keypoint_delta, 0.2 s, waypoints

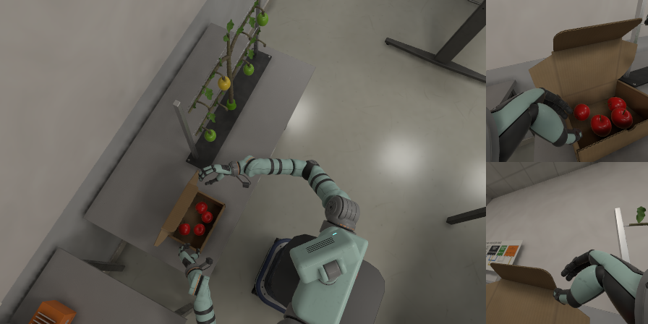R -142 1327 366, -79 34 -51, -53 -79 30, 24, tips 13 22 103, 18 58 105, 4 60 105. L -194 1443 110, 22 82 53, 92 1 -39, 29, tips 13 -19 104, 17 -60 105, 3 -60 105. Base. Camera 1576, 1 95 32, 100 -1 0

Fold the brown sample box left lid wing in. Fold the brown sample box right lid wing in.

R497486519520524497502529511t500495501i500503500m500501500 L469469488502497507492497507t500501500i500500500m500500500 B500500500
